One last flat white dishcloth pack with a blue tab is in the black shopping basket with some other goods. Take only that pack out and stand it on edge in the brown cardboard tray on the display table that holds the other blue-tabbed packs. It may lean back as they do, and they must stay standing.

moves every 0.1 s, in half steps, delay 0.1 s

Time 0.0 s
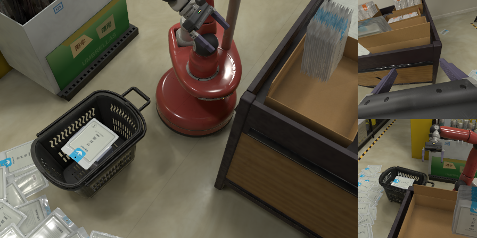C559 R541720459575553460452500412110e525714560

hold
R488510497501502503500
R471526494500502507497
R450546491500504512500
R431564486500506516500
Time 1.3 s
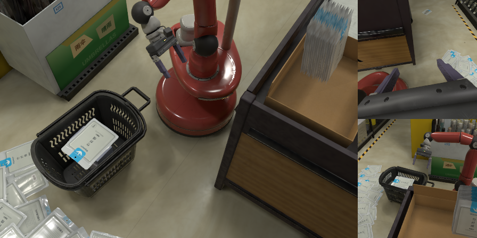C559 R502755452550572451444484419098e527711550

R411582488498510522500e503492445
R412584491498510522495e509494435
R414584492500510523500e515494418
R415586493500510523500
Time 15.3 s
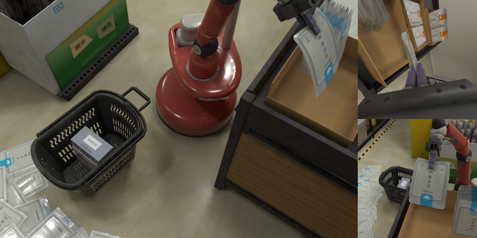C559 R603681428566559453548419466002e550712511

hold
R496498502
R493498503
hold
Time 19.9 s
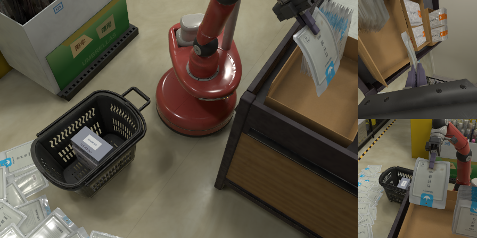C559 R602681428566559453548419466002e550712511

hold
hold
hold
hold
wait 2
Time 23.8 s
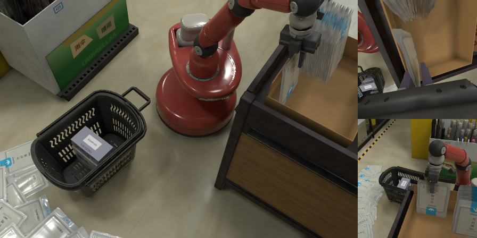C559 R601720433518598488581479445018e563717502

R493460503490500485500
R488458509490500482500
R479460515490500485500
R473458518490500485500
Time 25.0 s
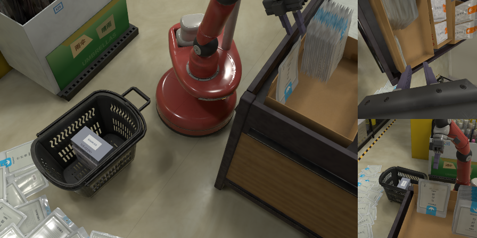C559 R594690438552578465564437456030e549712512

hold
hold
hold
hold
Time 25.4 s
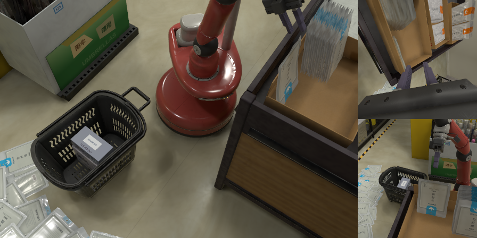C559 R594689438553577464563436457030e549712512

hold
hold
hold
hold
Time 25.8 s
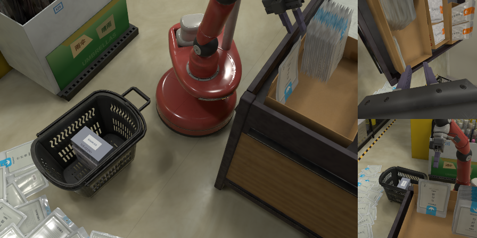C559 R594689438553577464563436457030e549712512

hold
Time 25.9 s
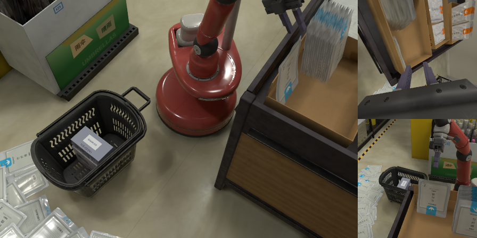C559 R594689438553577464563436457030e549712512

hold
hold
hold
hold
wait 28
done
